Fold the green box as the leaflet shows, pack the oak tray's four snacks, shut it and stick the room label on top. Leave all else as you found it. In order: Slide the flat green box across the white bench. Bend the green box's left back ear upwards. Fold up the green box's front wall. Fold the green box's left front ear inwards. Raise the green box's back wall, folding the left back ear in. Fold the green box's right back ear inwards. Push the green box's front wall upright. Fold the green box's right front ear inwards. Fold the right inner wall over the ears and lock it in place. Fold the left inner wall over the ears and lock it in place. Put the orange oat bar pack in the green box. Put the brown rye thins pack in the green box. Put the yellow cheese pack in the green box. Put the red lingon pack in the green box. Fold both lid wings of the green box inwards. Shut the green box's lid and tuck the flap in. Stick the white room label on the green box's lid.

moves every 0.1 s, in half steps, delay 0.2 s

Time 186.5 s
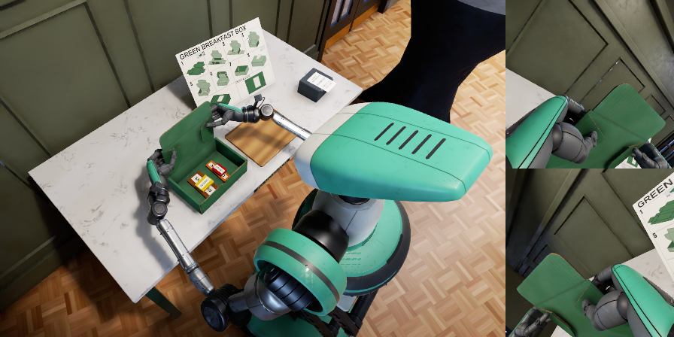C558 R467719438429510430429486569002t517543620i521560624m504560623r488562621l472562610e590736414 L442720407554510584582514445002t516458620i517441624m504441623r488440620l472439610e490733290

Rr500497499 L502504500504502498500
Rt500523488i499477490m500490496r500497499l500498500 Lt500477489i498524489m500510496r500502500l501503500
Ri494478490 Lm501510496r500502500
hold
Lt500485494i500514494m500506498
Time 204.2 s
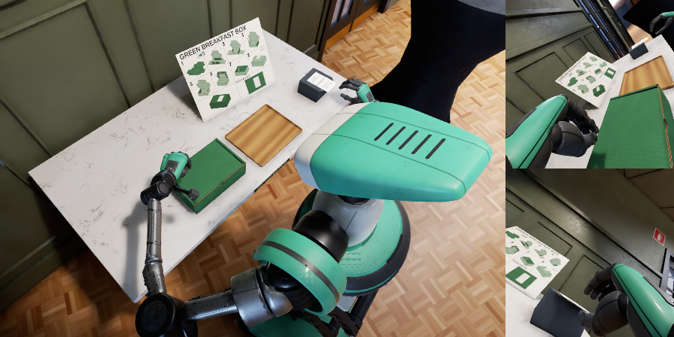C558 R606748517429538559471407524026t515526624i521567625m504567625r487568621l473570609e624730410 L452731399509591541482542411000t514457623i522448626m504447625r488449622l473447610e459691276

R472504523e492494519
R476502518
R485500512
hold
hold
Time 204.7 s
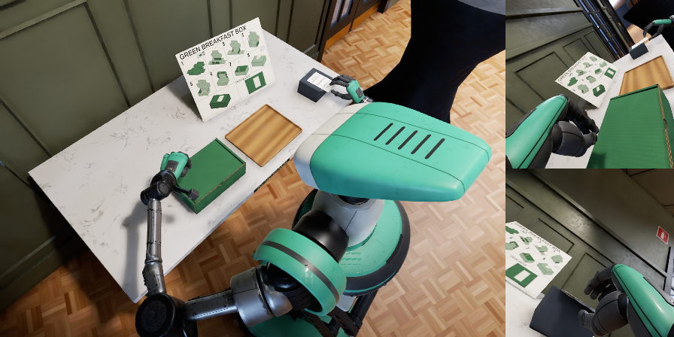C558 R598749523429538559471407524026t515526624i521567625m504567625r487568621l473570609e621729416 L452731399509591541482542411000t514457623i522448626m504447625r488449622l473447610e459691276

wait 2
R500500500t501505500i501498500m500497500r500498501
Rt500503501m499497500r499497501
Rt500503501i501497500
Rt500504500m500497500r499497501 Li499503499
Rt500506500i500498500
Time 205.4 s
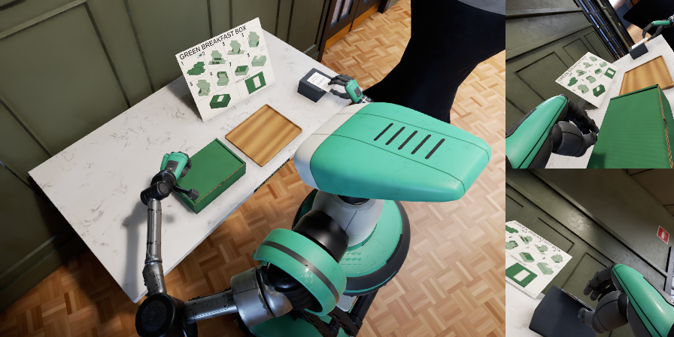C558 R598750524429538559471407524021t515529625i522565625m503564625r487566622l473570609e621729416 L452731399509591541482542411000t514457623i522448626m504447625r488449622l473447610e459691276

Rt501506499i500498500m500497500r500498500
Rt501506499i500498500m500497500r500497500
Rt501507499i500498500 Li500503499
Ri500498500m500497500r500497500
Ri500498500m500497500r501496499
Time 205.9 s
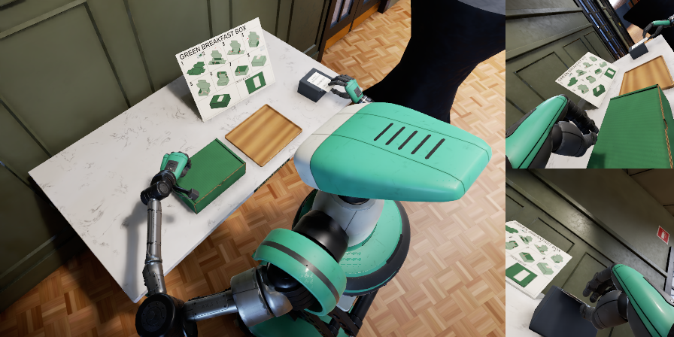C558 R598750524429538559471407524008t516538624i522562625m504560625r486562623l473570609e621729416 L452731399509591541482542411000t514457623i521448626m504447625r488449622l473447610e459691276

Ri500498500m500497500
Ri499498500m500496499r501496499
Ri499498500m500496499r500497500
R502494500i500498500m500496498r500497500
R502486498i500498500m501495498
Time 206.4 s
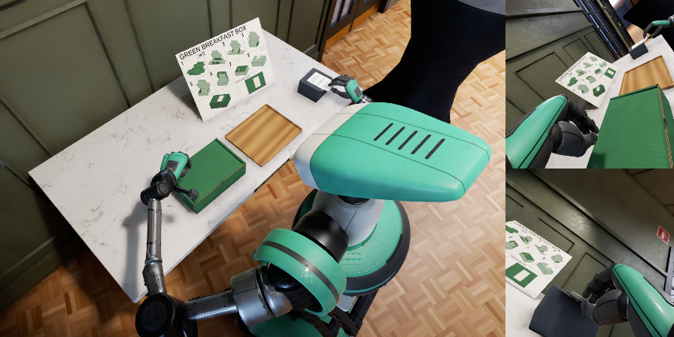C558 R598750524429538559471407524002t516541624i521559625m504556625r487557622l473570609e621729416 L452731399509591541482542411000t514457623i522448626m504447625r488449622l473447610e459691276

R504482496t499502500i500498500
R506480495t499504499i500498500m501495498
R510474495t499506498i500497499m500495497
R508470495i500496499m500497498
R507468493t498504498
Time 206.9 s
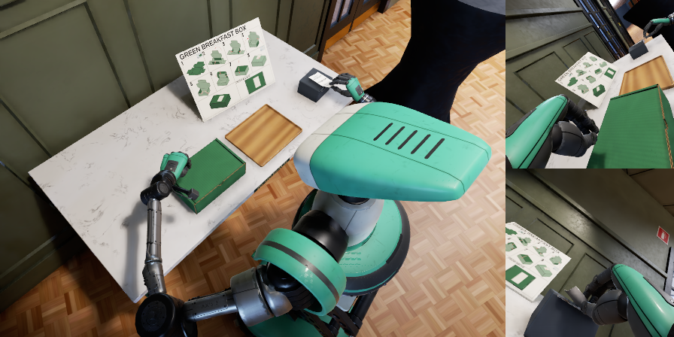C558 R599745523429538559471408524000t516541624i521557625m505551623r487556622l473570609e623729413 L452731399509591541482542411000t514457623i522448626m504447625r488449622l473447610e459691276

R507464493m500499500
R507458493i499497499m499500500
R508452495498502498500i499497499m499501501
R506442497498502496500i499497499
R502432500495500494500e537484486
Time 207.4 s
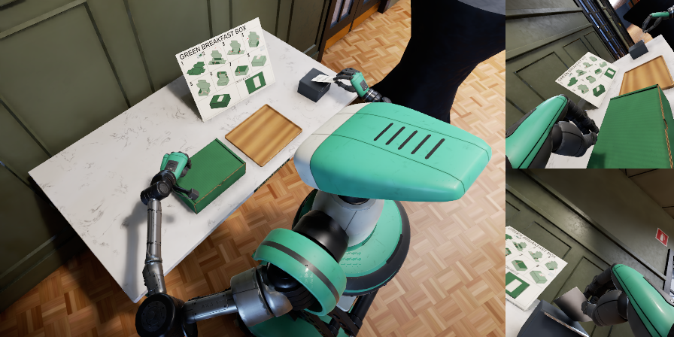C558 R601736521429539559470408525000t515541623i521555625m504552623r487556622l473570609e626730409 L452731399509591541482542411000t514457623i522448626m504447625r488449622l473447610e459691276

R500440502495500494500
R500466500
hold
hold
hold
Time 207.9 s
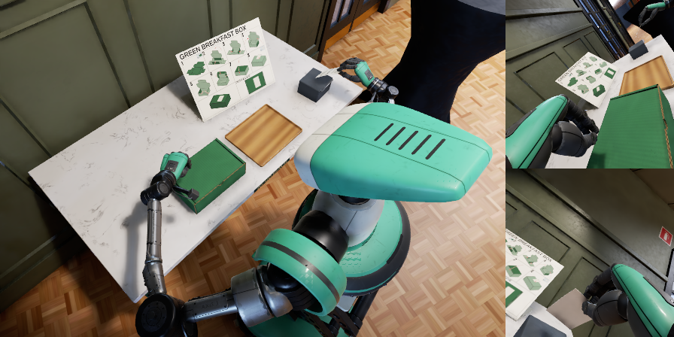C558 R601725521431543558467410528000t514541623i520554625m503553624r487556622l473570609e632727407 L452731399509591541482542411000t514457623i522448626m504447625r488449622l473447610e459691276

R458492484
R416484468498500498500
R389480457
R389478457498502498500e496516458
R391480456e502510464
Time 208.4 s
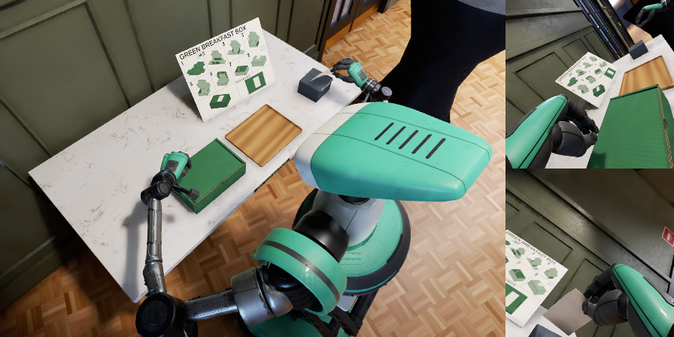C558 R587723516431544558466410529000t514541623i520554625m503553624r487556622l473570609e630731401 L452731399509591541482542411000t514457623i522448626m504447625r488449622l473447610e459691276

R395482454498500498500e505504471
R395482452498500498500e506500479
R395480450e511496487
R394484448498500498500 Lt501496500i499504499
R396484446
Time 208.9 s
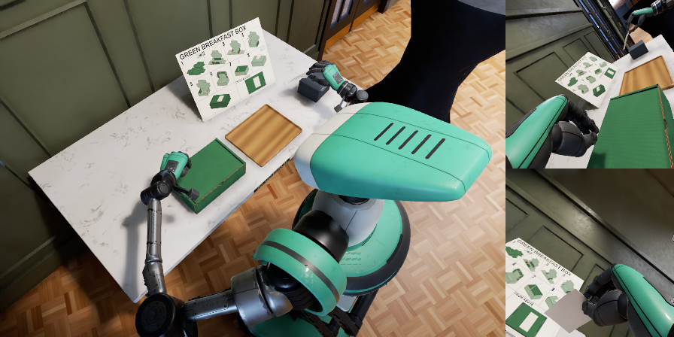C558 R560719505433546558465411531000t514541623i520554625m503553624r487556622l473570609e632731394 L452731399509591541482542411000t514457623i522448626m504447625r488449622l473447610e459691276

R400484443500498498500
R402486441 Lt501497499i500503499
R403488437e561406592
R403490433502500498500e538406605
R407494429
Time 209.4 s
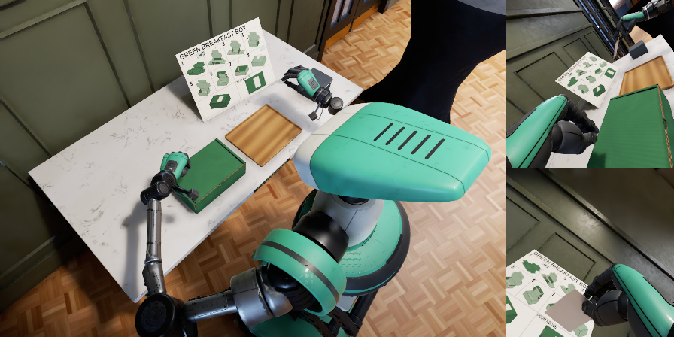C558 R534715490433548557464412531000t514541623i520554625m503553624r487556622l473570609e643719405 L452731399509591541482542411000t514458624i521449626m504447625r488449622l473447610e459691276

R408496427500500498500
R412498422
R416500420502498500500e446520539
R419504415e437546516
R423506411502500502500e431562497
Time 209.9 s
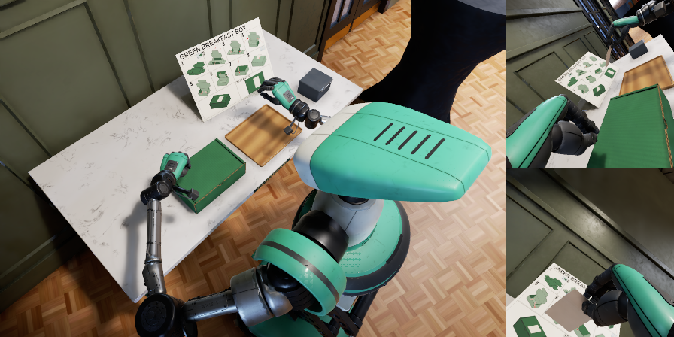C558 R512715471434548557462413531000t514541623i520554625m503553624r487556622l473570609e637711424 L452731399509591541482542411000t514458624i521449626m504447625r488449622l473447610e459691276

R425510407502500502500e428570481 Lt501497498
R428512405502500502500e426570467
R432516400502500502500e427568455 Li500501499
R438518400502500504500 Lt501497499
R442520397505500506500
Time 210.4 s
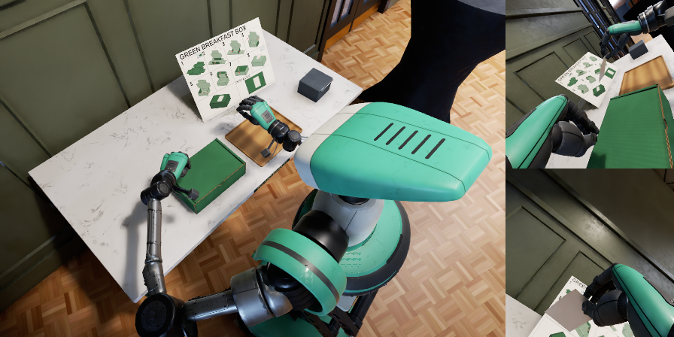C558 R493718448434547559464412529000t514541623i520554625m503553624r487556622l473570609e619728418 L452731399509591541482542411000t513458623i521450626m504447625r488449622l473447610e459691276

R446522397505502506500
R450524396503502506500
R452526396503502508500
R454528396503502508500
R458528400503502508500
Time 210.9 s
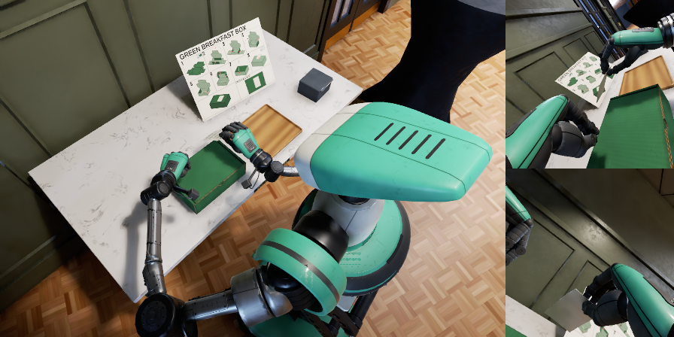C558 R479724423433541562469409527000t514541623i520554625m503553624r487556622l473570609e603740402 L452731399509591541482542411000t513459624i521451625m504447625r488449622l473447610e459691276

R473518434
hold
R500500500500500500500
Lt501497499i501499500
hold
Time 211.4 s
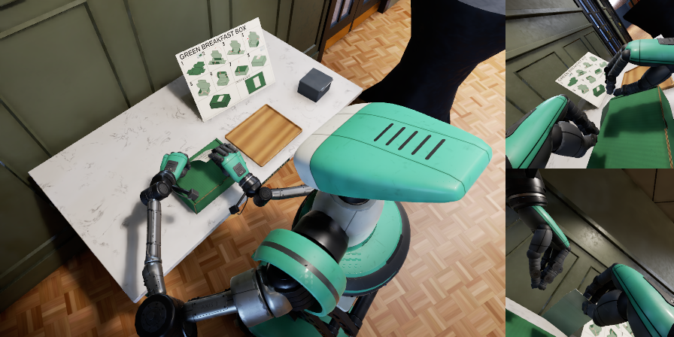C558 R474728409433538563472407526000t514541623i520554625m503553624r487556622l473570609e595742394 L452731399509591541482542411000t513459624i521451625m504447625r488449622l473447610e459691276

R498504500506502495500
R494508499513506489500
R494514497515506486500
R496518498509504491500 Li500498500
R502524498 L503504514
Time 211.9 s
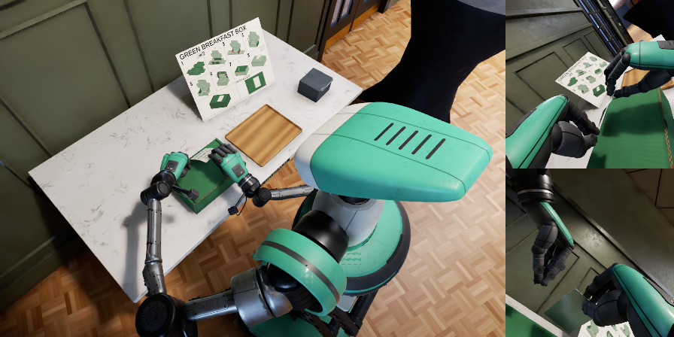C558 R473729409437537568468408521000t514541623i520554625m503553624r487556622l473570609e594742394 L452731399509591541482542411000t513459624i522451625m504447625r488449622l473447610e459691276

R506524495 L510512539
R509524491 L514520561
R511522491e507500505 L517522569
R511522489 L517524567
R509522491498500498500 L516522565
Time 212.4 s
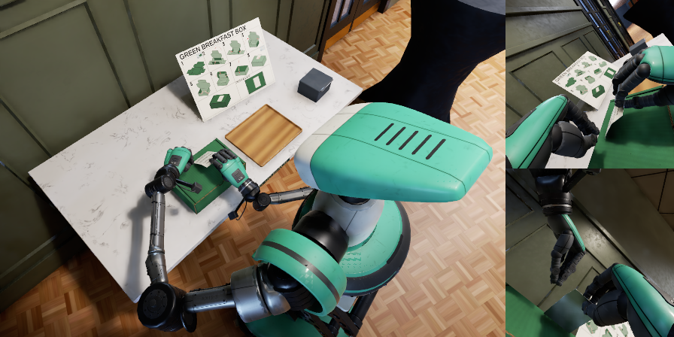C558 R474735408438537569466408520000t514541623i520554625m503553624r487556622l473570609e595742394 L455735409509591541482542411000t513459624i522451625m504447625r488449622l473447610e458694286

R509524489496500496500 L511516551
R509524491495500494500 L507508527
R507524493495500494500
R506524495493502493500
R504518496493502493500 L504508504
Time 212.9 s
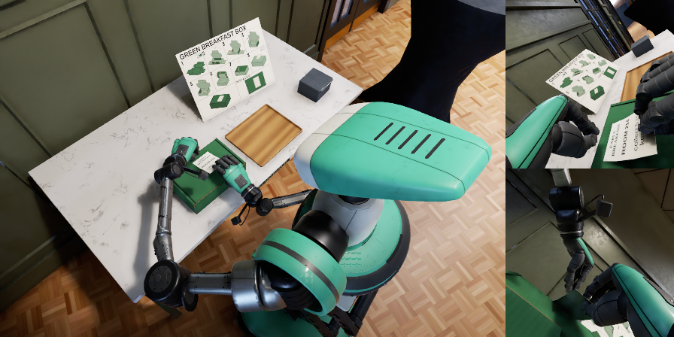C558 R477742405439541568464410522000t514541623i520554625m503553624r487556622l473570609e597743392 L457738419509591541482542411000t513459624i522451625m504447625r488449622l473447610e459696296

R502508498 L513522513
L518534518
L516534517
L511528511
L507520505
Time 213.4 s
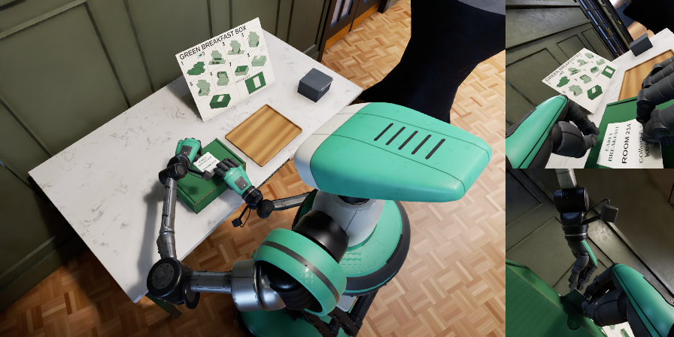C558 R477744405441545567461411525000t514541623i520554625m503553624r487556622l473570609e598743391 L460744422509591541482542411000t513459624i522451625m504447625r488449622l473447610e460699299

L502516502
R500500500 L500514500
L505512493e497498494
L518512482t502484493i500506497m500504498
L522512480t505472484i498514492m500508496
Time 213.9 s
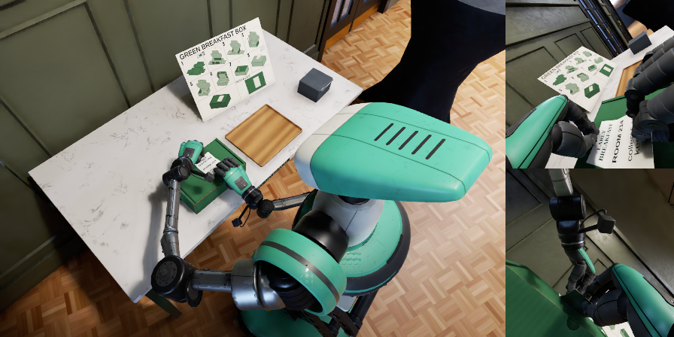C558 R477744405441545567461411525000t514541623i520554625m503553624r487556622l473570609e598743391 L461747423509590542482543411000t513457623i522451625m504447625r488449622l473447610e461701299

L515510486t507467479i498517490m501511495
Lt506472482i499514491m501510495
L500504498t509471482i502516491m501511494
Li502515492m500512494
R500500500498500500500t499500500 Lt510471483i502516492
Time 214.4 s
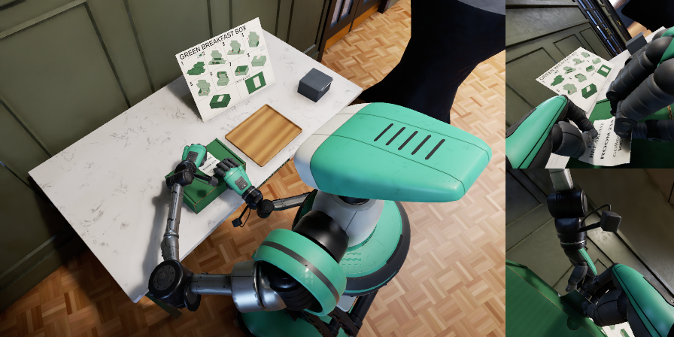C558 R477744405441545567461411525000t514541623i520554625m503553624r487556622l473570609e598743391 L464749420509591542482543411000t509450619i518454623m504445625r488449622l473447610e460700297

R500496500493502495500t499500500i500499500
R502494498489502489500t500499500i500501500m500501500r500501500
R500492500487502487500t500499500i500502500m500502500r500502500l500502500e499500490 Li500517491
R500492500487502487500t500498500i500503500m500503500r500503500l500503500e494498499 Lt508477487i501513494m502510495
R498490502486502485500t500498500i500503500m500503500r500503500l500504500e490498501 Lt506485492i501509496m502508496
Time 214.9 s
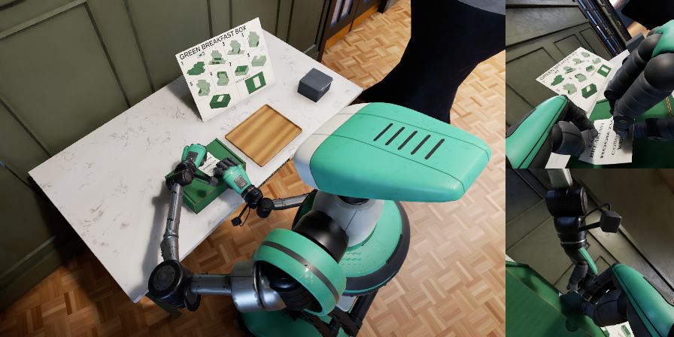C558 R477744405444553564456416531000t514540624i520555625m503554624r487556622l473570609e598743389 L464748420509591542482543411000t510449620i519453623m503445626r488449622l473447610e460700297

R498492500486502485500t500494500i500506500m500507500r500507500l500506500e488500501 Lt505493497i502504499m501506498
R498492500486502485500t500486500i500511501m500512501r500509500l501509500e485500510 Lt503501500i502499501m500503499
R498492500486502485500t501483500i500511501m500511501r500510500e480500518 Lt501506502i500496502m500502500
R498492502485502485500t501485500m501508501l500504500e479498516
R498492502485502485500t501490499l500499500e479498510
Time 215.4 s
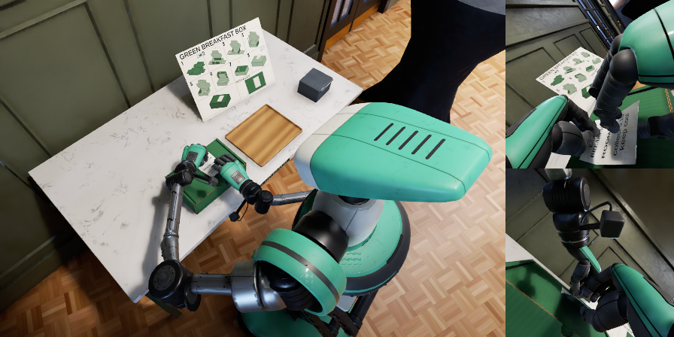C558 R477743405453566558447426541024t515527624i520566626m503566625r487567622l473580609e594743391 L464748420509591542482542411000t512452621i523453625m503445626r488449622l473447610e460700297

R496492500487502487500t500493499l500497500e478498506 Lt503489496i499506498m501505498
R496494500486502485500t500496500l500496500e477498506 Lt506476487i498514493m501509495
R496496504486502485500t500503501l500496500e475498509 Lt507469480i497518490m501512493
R497494506485502485500t500506501l500496500e473496509 Lt508471481
R496498504485502485500t500507501l500496500e473496509 Lt510472482
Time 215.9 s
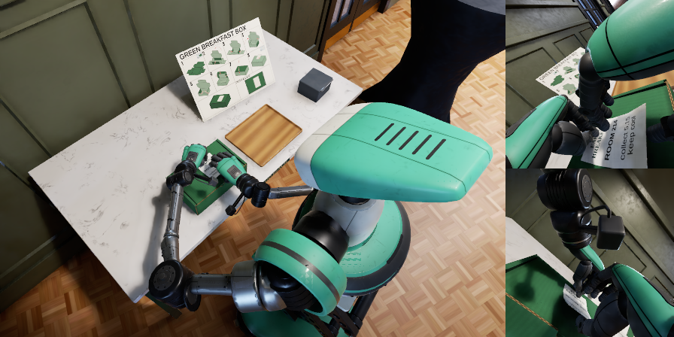C558 R476742405463578550440438551037t515518624i520569626m504569625r487570622l472577609e588742393 L464748420509590542482543411000t509449619i518455623m503444626r488449622l473447610e460700297

R496498500487502487500l500496500 Lt510473483
R500500498491502491500e484498504 Lt510472483i499515491m503514493
R504498496
R506498495 Lt508475485i500513493m502513494
R506500495500500498500 Lt506483490i500508496m501511495
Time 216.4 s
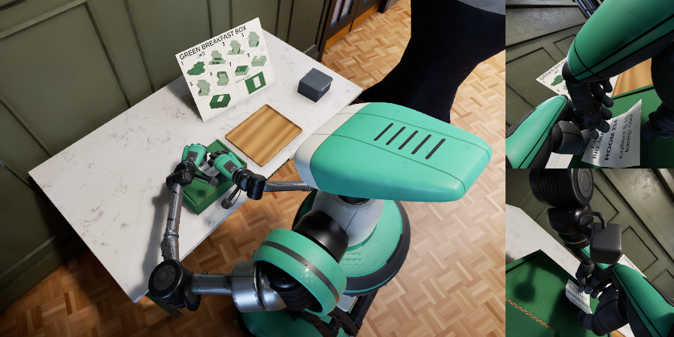C558 R476742405471585543436449557030t515524625i520569626m504569625r487570622l472572609e583742394 L464748420509590542482543411000t511447620i521457622m504443626r488449622l473447610e460700297

R506500495 Lt504490494i501504499m501509496
R506500495498500498500 Lt505498499i504500501m501506498
Lt504506502i505495502m500504498
Lt502506502m500503499
R500498500
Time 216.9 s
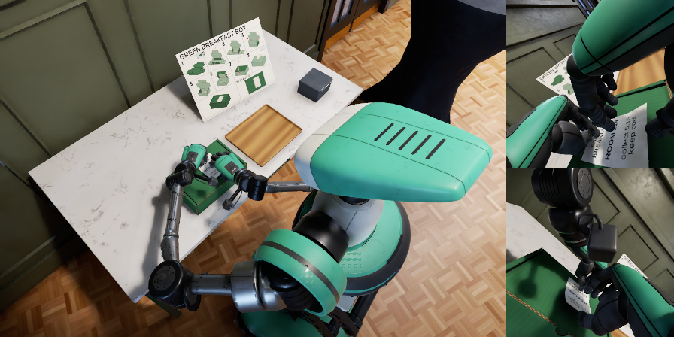C558 R478742404472586542435451558030t515525625i520569626m504569625r487570622l472572609e584742394 L463749420509591542482542411000t511450620i523455624m503444626r488449622l473447610e460700297

hold
Lt501503501i502496502
Lt503489495i500503498m501506497
Lt506476487i499511495m501511495
R502500498498500496500 Lt507470482i497516492m501513493
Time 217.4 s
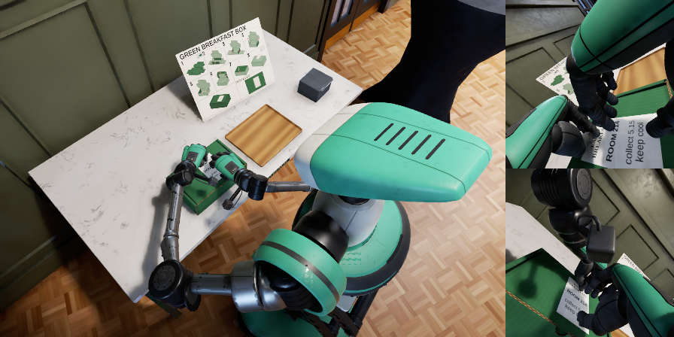C558 R478741404472586542435450558030t515525625i520569626m504569625r487570622l472572609e584742394 L464748420509590542482543411000t511451620i523455624m503444626r488449622l473447610e460700297

R506498495493500493500 Li499516492
R506498495491500493500 Li502516491
R506498497491500493500 Lt510473483
R504500500495500494500
Lt508477486i501512493m504514493
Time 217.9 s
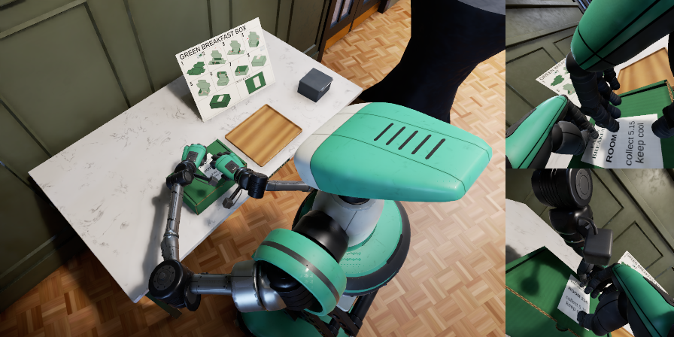C558 R479741403476589538433457560030t515525625i520569626m504569625r487570622l472572609e583742392 L464748420509590542482543411000t510447619i519457623m501443627r488449622l473447610e460700297

Lt507484492i501507495m504512494
Lt506491497i502503497m503509495
Lt505499501i504498501m501507497
R506496516503502508500 L500504500t504507504i505494503m500505498
R517492547508502519500 L503504506t502508503i502494503
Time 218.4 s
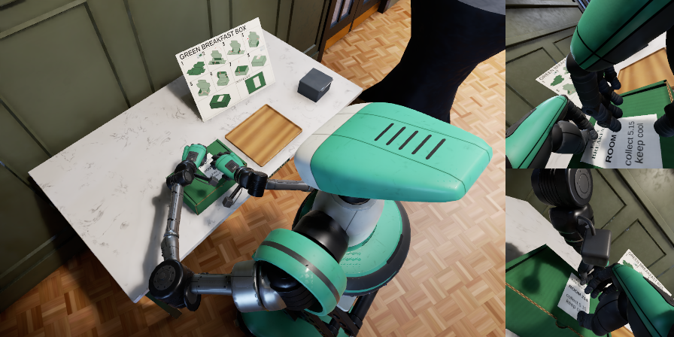C558 R479741403477590537432458560030t515525625i520569626m504569625r487570622l472572609e583742392 L464748420509591542482543411000t511447620i521457621m503442627r488449622l473447610e460700297

R527490572513502529500 L507504513
R532494583515502533500 L508504517t501506502
R534504577515500531500 L508504517i502495502
R533516565510500521500 L505504514
R526524544505500512500 L505504510500498500500
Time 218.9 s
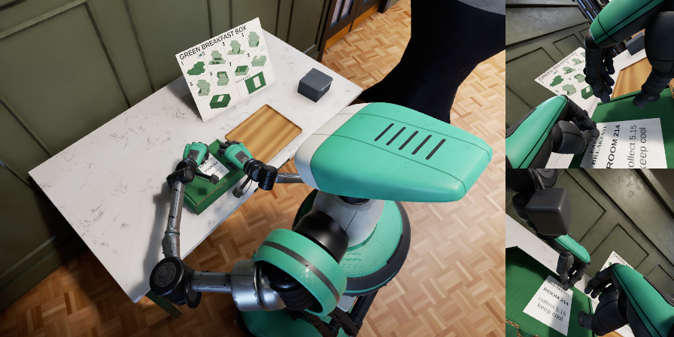C558 R485740419459578546445438556030t515525625i520569626m504569625r487570622l472572609e599740402 L465748423509591541482542411000t511449621i522456622m503443627r488449622l473447610e460700299

R514524521503500506500 L503504506
R503522506 Li502496502m501503499
R498520500
R498516500 L507504493
L522504480m500502499
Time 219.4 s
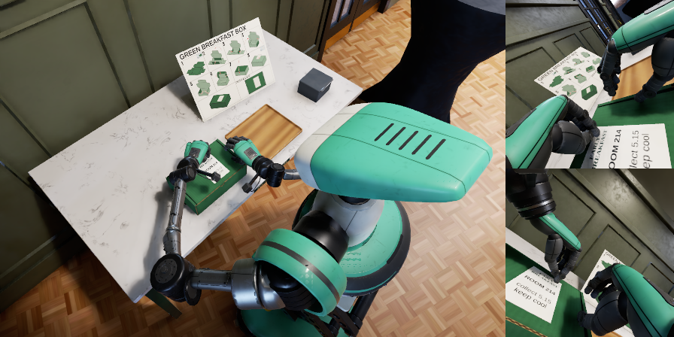C558 R488745425454575548448433554029t515525625i520569626m504569625r487570622l472572609e606738405 L465748424508590542482543411000t512450621i524453624m503444627r488449622l473447610e460700300

R500506500t499497500 L533504467i500498501
Rt499495501 L538504462i500500501r500504500l500502500
Rt499494501 L542504462t502491496i499506498m501508496r499500500l500501500e493486467
Rt500493501 L544504461t505477487i497514493m502512494r500499500l500499500
Rt501492501 L544504461t506472483i496516491m502514493
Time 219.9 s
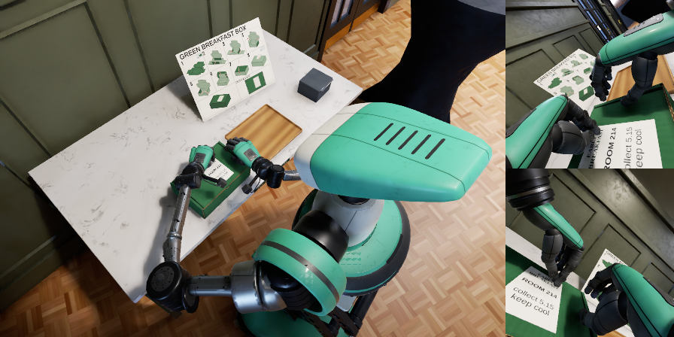C558 R488745424454575548448433554026t514528624i520569626m504569625r487570622l472572609e606739405 L472749417508590542483543411000t512450621i524452625m503443627r488451622l473449610e459698293

Rt501491501 L540506462t507473482i498517490m501514493r500499500
Rt500490501 L525504463t510473483
L498504464m502515492
Rt500489502 L476504464t510474483i500514492
L466504465
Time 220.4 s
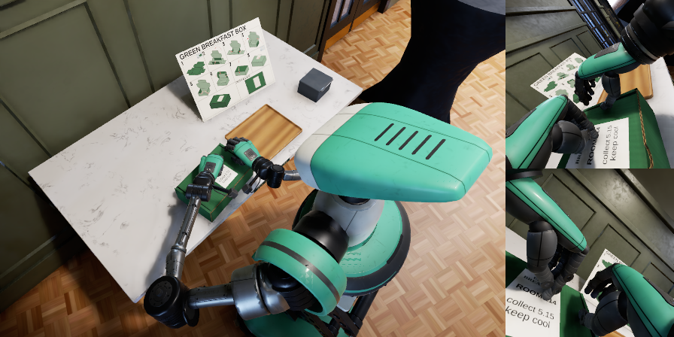C558 R488745425454574548448433554027t515528623i520569626m504569625r487570622l472572609e606739405 L479749408508590542482543411000t510446619i519457622m500443627r487449622l473447610e459698285

Rt500488502 L462504482t508477485i500512494m504514493
L455502512t506484491i500509497m504512495
Rt500487502 L449502537t504491495i502504499m503509496
L448504547t504498499i504501500m502508496
Rt500487502 L449504549t503506502i505497501m501505497
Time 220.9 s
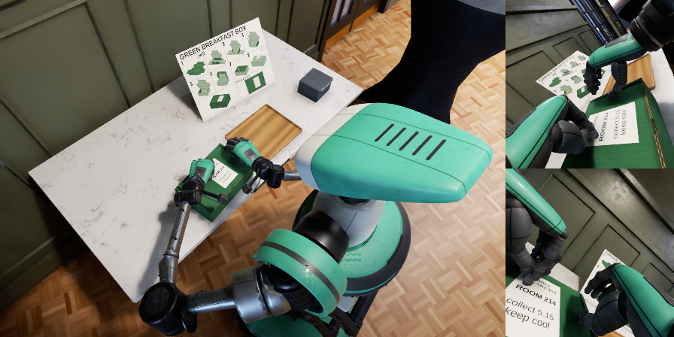C558 R488745425454574548449433554027t515527624i520569626m504569625r487570622l472572609e606739405 L469748407509590542482543411000t509447619i519455623m503442627r487449622l473447610e459695284

Rt500486501 L446504547t501506502i501495502m500505498e503514552
L458504538
Rt500485501 L476504520
L493504507
hold
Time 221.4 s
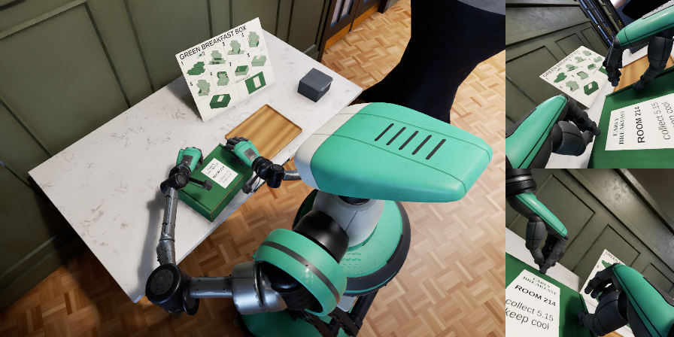C558 R488745425454574548449433554028t515526624i520569626m504569625r487570622l472572609e606739405 L459748417509591541482542411000t512450620i523453625m503444627r487449622l473447610e459699295

Rt500485502
L498500500
R500510500t500484502 L504488498
R500512500t500484501 L513476493500502500500
R500514500 L542476480500508500500
R500516500t499483501 L571490465498514500500t501504501
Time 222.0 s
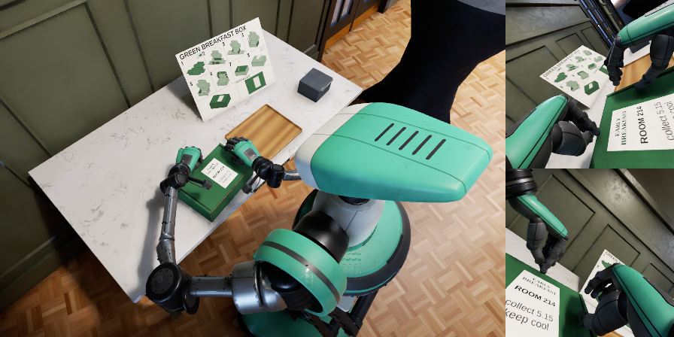C558 R488745425453574548449433554029t515526624i520569626m504569625r487570622l472572609e606738405 L460747417508591541482542411000t512450620i523453625m503444627r487449622l473447610e459697293

L588500459500518500500e498490464
L588502459500518500500
Rt499481501 L588502459500518500500
L583504462498516498500
L554510477498512498500
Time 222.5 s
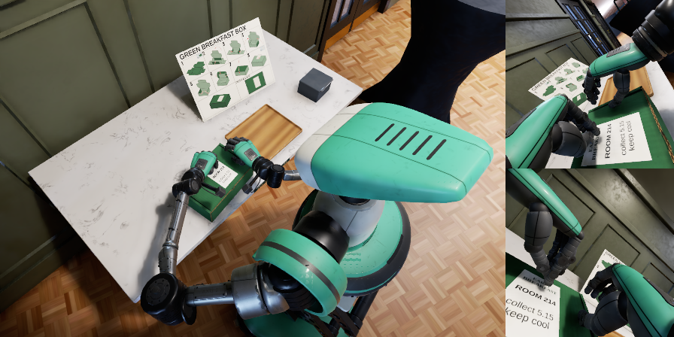C558 R488745425453574548449433554028t515526624i520569626m504569625r487570622l472572609e606738405 L478745407513591540471542414000t512451620i523453625m503445626r487449622l473447610e458695285

Rt499480502 L523516492
L502520500
Rt499479502 L494520503
L479512514
L466504525
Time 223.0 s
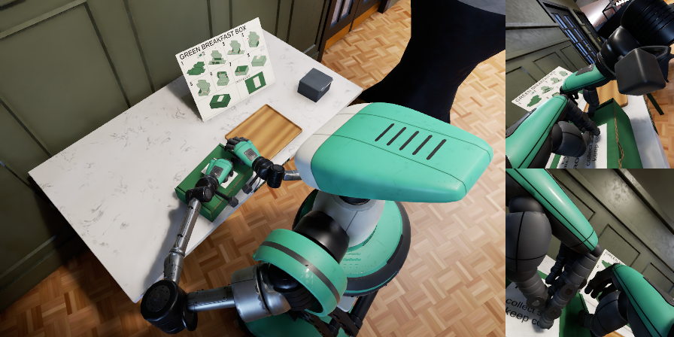C558 R488745425453574548449433554028t515526624i520569626m504569625r487570622l472572609e606738405 L488748403516591539466542416000t511451620i523453625m503445626r487449622l473447610e459696284

Rt499479501 L455502533
Rt499478501 L451502535i501498501m501502499e501510530
L449502535t500503501e501508532
L453500531e501508530
L469492513e499498510
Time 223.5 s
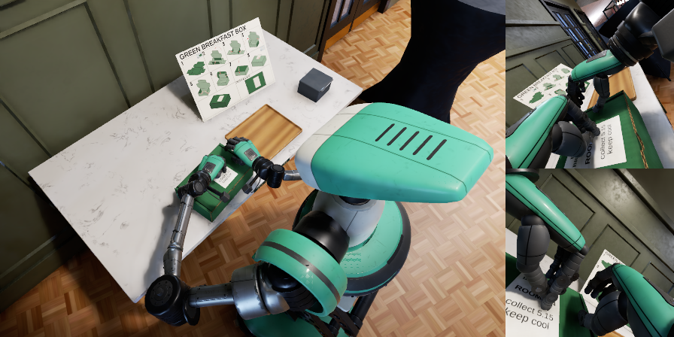C558 R488745425453574548449433554028t515526624i520569626m504569625r487570622l472572609e606738405 L479749409516591539466542416000t512451620i523453625m504445626r487449622l473447610e460699290

Rt499478501 L489482489
L512478463
Rt499478501 L528488441
L539496428
L539502430
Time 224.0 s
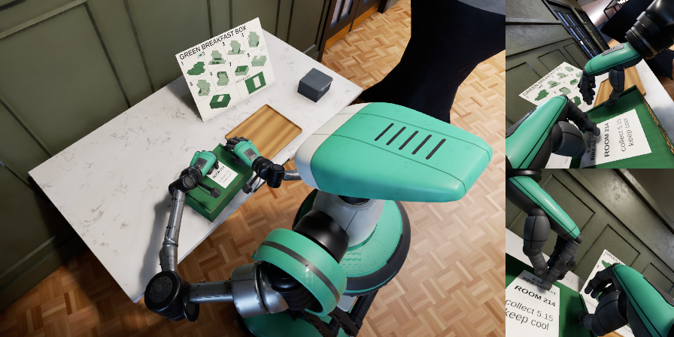C558 R488745425453574548449433554029t515526624i520569626m504569625r487570622l472572609e606738405 L476746407516591539466542416000t512451620i523453625m504445626r487449622l473447610e459697285

Rt499477501 L528508455
Rt499477500 L510516483
L500520500
L494518505
L481510514e498504516
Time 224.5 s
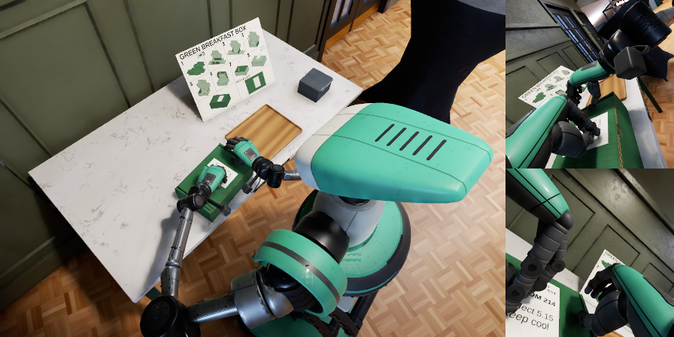C558 R488745425453574548449433554029t515526624i520569626m504569625r487570622l472572609e606738405 L482747395516591539466542416000t512451620i523453625m504445626r487449622l473447610e461696276

L464504526
L453502533m500502499
L451502535
L451502535
Rt499478502 L451502535
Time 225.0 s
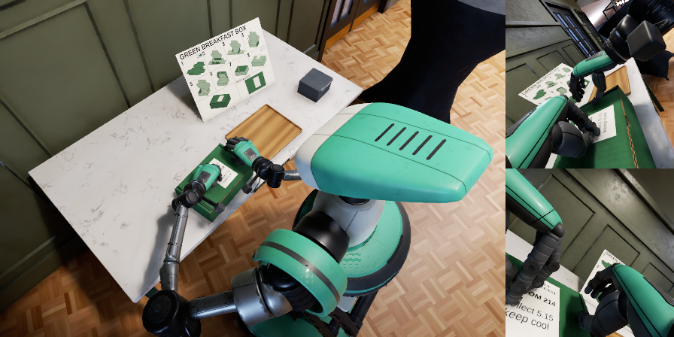C558 R488745425453574548449433553029t515525623i520569626m504569625r487570622l472572609e606738405 L475749400516591539466542416000t512451620i523453625m504445626r487449622l473447610e460698281

L451502535
L455504533t501503501
L470504521
L485504510
hold
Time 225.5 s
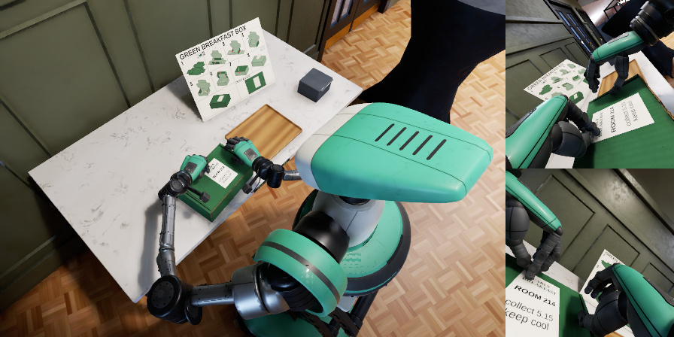C558 R488745425453574548449433553029t515525624i520569626m504569625r487570622l472572609e606738405 L464748409516591539466542416000t512452620i523453625m504445626r487449622l473447610e461701290

hold
hold
R502478504t499470500i501506500m500506500r500506500l500506500 L493468495t500505501i501496501m500500499r500498500l499499500e491478489
R507444513500500498500t499465498i501510500m500510500r500510500l500509500 L486434481t500513503i502490503m500494500r500491501l499494500e486460475
R516428537507498505500t499468497l500509500 L472424459500498500500t500522503i503482504m500486501r500486500l499485500e487456453
R524432560513496513500t500500499 L461444433498496500500t501522502i501479503m500487500r500483500l501488500e496464438
